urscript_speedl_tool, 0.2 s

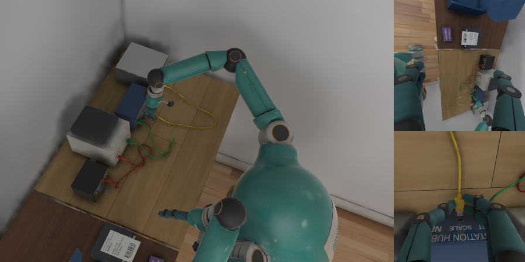R -43 1356 882, -6 100 -1, -33 -2 -94, 12, tips 0 -14 144, 12 15 146, -12 15 146. L 81 1035 304, -36 92 13, -87 -38 31, 126, tips 0 75 145, 12 -74 147, -12 -74 147. Base. Camera 2221, 9 86 51, 99 -11 0

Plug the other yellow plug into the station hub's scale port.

speedl(in_tool([-0.030, -0.003, -0.003, -0.10, 0.08, -0.04]), a=5) # right
rq_move(255) # right
set_thumb([0.000, 0.000, 0.000]) # right
set_index([0.000, 0.000, 0.000]) # right
set_middle([0.000, 0.000, 0.000]) # right
speedl(in_tool([0.000, 0.000, 0.000, 0.00, 0.00, 0.00]), a=5) # left
rq_move(0) # left
set_thumb([0.000, 0.000, 0.000]) # left
set_index([0.000, 0.000, 0.000]) # left
set_middle([0.000, 0.000, 0.000]) # left
set_base([0.000, 0.000, 0.00])
